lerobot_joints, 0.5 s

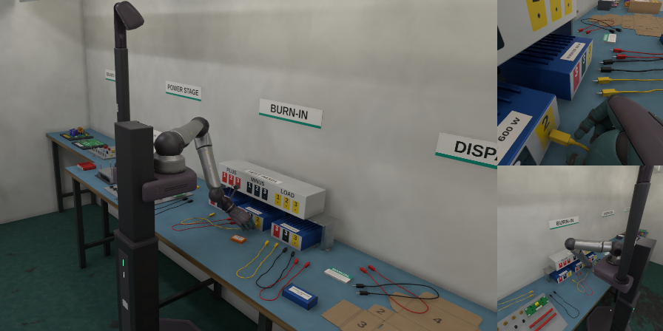R joints -34 88 -26 113 44 -33 96, 456 -106 29, 57 1 -82, 1 -100 0, 8, tips 15 30 125, 16 64 126, 6 43 71, -10 41 64, -22 40 57. Torso joints 856. Base. Camera -786 -1359 887, 66 69 -29, 73 -68 5
{"j1.pos": -33.5, "j2.pos": 87.8, "j3.pos": -26.3, "j4.pos": 113.4, "j5.pos": 43.8, "j6.pos": -33.5, "j7.pos": 95.6, "grip.pos": 8, "thumb_x.pos": 14.7, "thumb_y.pos": 30.2, "thumb_z.pos": 124.5, "index_x.pos": 15.6, "index_y.pos": 63.5, "index_z.pos": 125.9, "middle_x.pos": 6.4, "middle_y.pos": 42.8, "middle_z.pos": 71.4, "ring_x.pos": -9.7, "ring_y.pos": 41.2, "ring_z.pos": 64.0, "little_x.pos": -21.8, "little_y.pos": 39.7, "little_z.pos": 56.9, "t1.pos": 856.1, "forward.pos": 0.0, "left.pos": 0.0, "turn_left.pos": 0.0}

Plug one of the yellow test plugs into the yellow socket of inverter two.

{"j1.pos": -33.8, "j2.pos": 87.7, "j3.pos": -26.2, "j4.pos": 113.5, "j5.pos": 44.1, "j6.pos": -33.3, "j7.pos": 95.4, "grip.pos": 0, "thumb_x.pos": 14.8, "thumb_y.pos": 39.8, "thumb_z.pos": 124.5, "index_x.pos": 16.6, "index_y.pos": 50.8, "index_z.pos": 125.2, "middle_x.pos": 6.4, "middle_y.pos": 43.8, "middle_z.pos": 74.7, "ring_x.pos": -9.8, "ring_y.pos": 40.3, "ring_z.pos": 66.5, "little_x.pos": -20.8, "little_y.pos": 38.8, "little_z.pos": 59.5, "t1.pos": 856.1, "forward.pos": 0.0, "left.pos": 0.0, "turn_left.pos": 0.0}
